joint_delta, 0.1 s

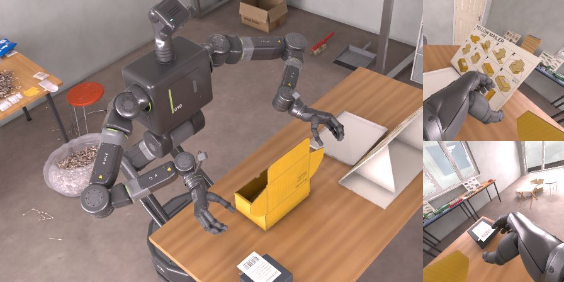R joints 46 55 -59 132 -2 -89 148, 504 -236 167, 77 33 -54, 42 -91 3, 60, tips 15 9 124, 21 84 125, 4 85 125, -12 85 122, -28 87 109. L joints 64 62 -78 125 5 -74 155, 539 258 165, 74 -40 -54, -49 -87 -3, 60, tips 15 -9 124, 21 -84 125, 4 -84 125, -13 -85 122, -27 -87 109. Torso joints 265. Base. Camera 1272 -872 1381, -58 47 -66, 70 71 -11

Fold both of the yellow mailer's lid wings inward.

R530455497426508510506499t500500500i500500500r500500500l500500500 L527460492438522513503501t500500500i500500500m500500500r500500500 B500500500
